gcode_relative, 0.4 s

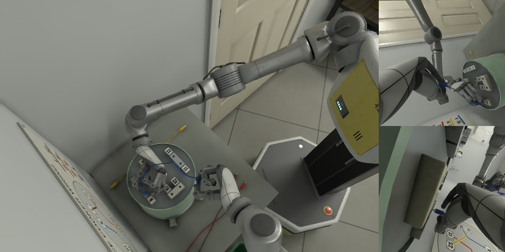R 800 62 933, 52 81 -29, -84 55 3, 11, tips 17 31 122, 18 70 123, 7 47 80, -11 44 71. L 640 100 1085, 78 -36 -52, 42 91 0, 1, tips 18 -38 121, 19 -61 123, 7 -49 68, -11 -47 60. Base. Camera 682 291 1820, -7 -44 -90, -98 21 -2

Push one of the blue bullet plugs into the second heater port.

T1 G91 G1 X-0.8 Y0.4 Z8.9 A0.0 B0.0 C0.0 S11.0
T2 G91 G1 X0.0 Y0.0 Z0.0 A0.0 B0.0 C0.0 S0.0
